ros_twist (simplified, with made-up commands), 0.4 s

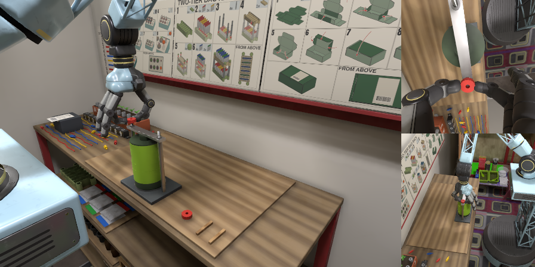R 514 288 1002, 0 0 -100, -97 23 0, 24, tips 0 -26 158, 30 95 176, 0 21 160, -30 95 176. Base. Camera 81 -400 1275, 69 62 -38, 66 -75 -2

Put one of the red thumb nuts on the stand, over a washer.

twist: {linear: {x: 0.000, y: 0.001, z: -0.016}, angular: {x: 0.00, y: 0.00, z: 0.00}}
gripper: {position: 0.008}
thumb: {thumb_x: 0.000, thumb_y: 0.004, thumb_z: -0.002}
index: {index_x: 0.000, index_y: 0.000, index_z: 0.000}
middle: {middle_x: 0.000, middle_y: -0.005, middle_z: -0.003}
ring: {ring_x: 0.000, ring_y: 0.000, ring_z: 0.000}
cmd_vel: {linear: {x: 0.000, y: 0.000}, angular: {z: 0.000}}
